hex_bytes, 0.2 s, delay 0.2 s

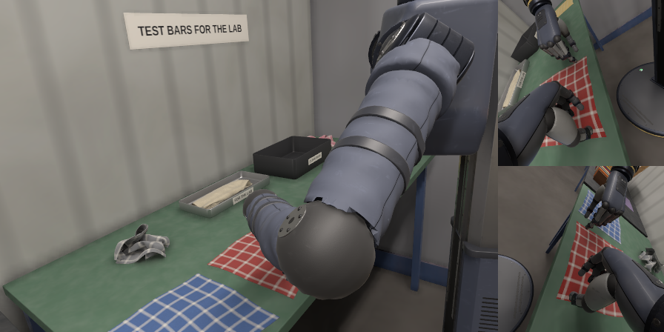R 173 477 852, 0 100 0, -75 0 -66, 20, tips 15 23 124, 15 71 125, 6 43 74, -10 40 66, -21 39 59. L 55 477 694, 0 100 0, -41 0 -91, 20, tips 15 -22 124, 15 -71 126, 6 -44 74, -10 -40 66, -22 -39 60. Base. Camera 530, -3 31 95, 100 9 0

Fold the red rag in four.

80380181B800800800CBE80080080080080080080080080080080080080080080080180181C800800800CBB800800800800800800800800800800800800800800800800800800
